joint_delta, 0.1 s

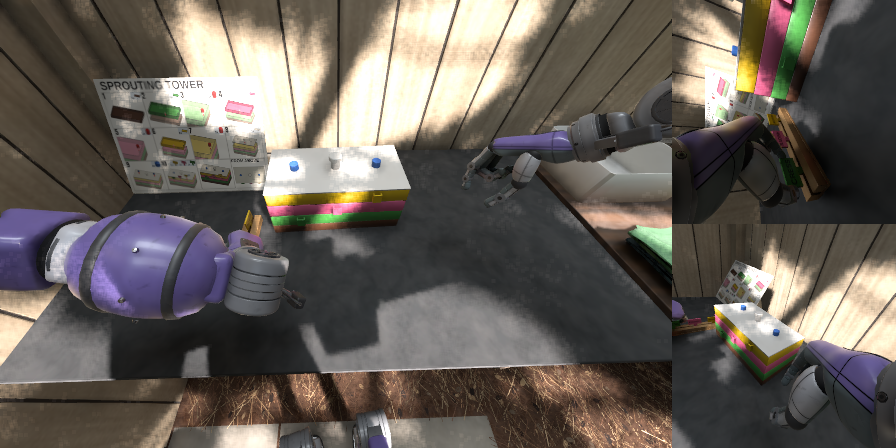R joints 96 99 -71 114 113 -49 -5, 421 -347 187, -7 30 -95, 95 31 3, 22, tips 15 21 124, 15 73 126, 6 44 74, -10 40 66. L joints 110 30 -116 128 28 -109 80, 435 149 53, 12 63 -77, -98 18 0, 25, tips 15 -19 124, 15 -75 125, 7 -44 70, -10 -40 62. Torso joints 406. Base. Camera 169 -16 480, 61 -13 -78, -21 -98 0

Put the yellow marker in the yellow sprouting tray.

R500500500500500500500499t500500500i500500500m500500500r500500500 L500500501498500501499485t501487498i501513498m500500497r500500497 B500500500
